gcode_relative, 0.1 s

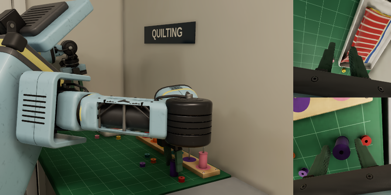R 366 -454 36, 11 -7 -99, -60 -80 -1, 48. L 672 149 196, 15 -9 -98, 83 -54 17, 28. Base. Camera -527 -767 418, 90 41 -17, 42 -91 0

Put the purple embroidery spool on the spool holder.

T1 G91 G1 X-0.1 Y0.0 Z-0.4 A0.0 B0.0 C0.0 S43.2
